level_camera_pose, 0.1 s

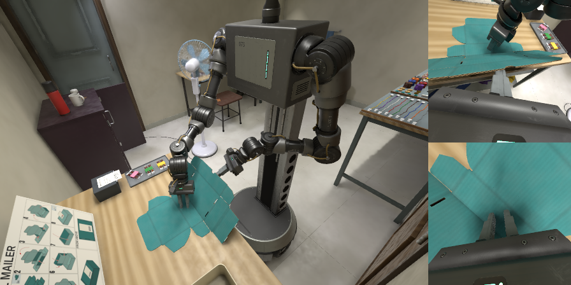R -202 767 548, 0 95 -31, -100 0 1, 20. L -36 659 628, -79 59 -18, -22 0 98, 0. Base. Camera 1584, -5 60 80, 100 8 0
R450692387500595469400500501020 L491665407421559482478500598000 B500500500

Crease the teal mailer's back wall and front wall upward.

R450693388500595469400500501020 L497678411421559482478500598000
